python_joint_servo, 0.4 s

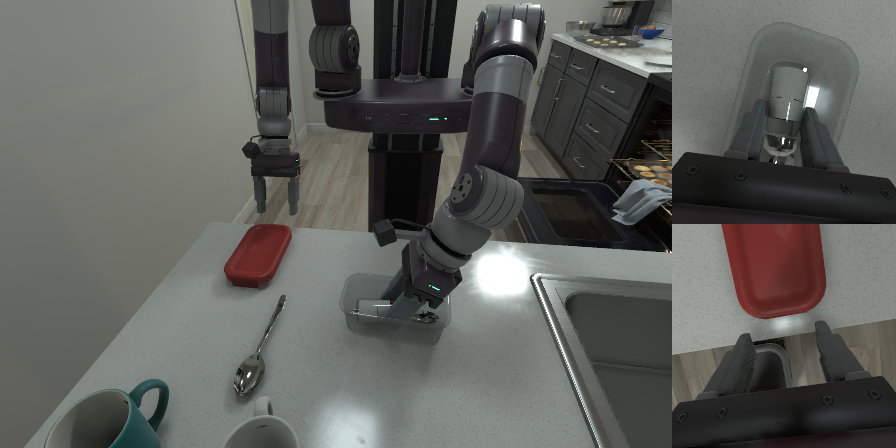R joints 20 5 59 105 -39 -10 -160, 378 -276 50, 34 0 -94, 0 -100 0, 64. L joints -10 76 -2 52 35 50 81, 619 -11 35, 5 -45 -89, -100 -6 -3, 38. Torso joints 810. Camera 978 -11 450, -80 -18 -58, -18 98 -5
right.servo_j([0.343, 0.082, 1.031, 1.840, -0.684, -0.180, -2.791])
right.gripper.move(0.064)
left.servo_j([-0.178, 1.332, -0.033, 0.915, 0.604, 0.875, 1.417])
left.gripper.move(0.038)
torso.move(0.810)

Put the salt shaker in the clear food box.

right.servo_j([0.342, 0.085, 1.029, 1.840, -0.685, -0.179, -2.789])
left.servo_j([-0.178, 1.335, -0.031, 0.914, 0.604, 0.872, 1.416])
left.gripper.move(0.052)
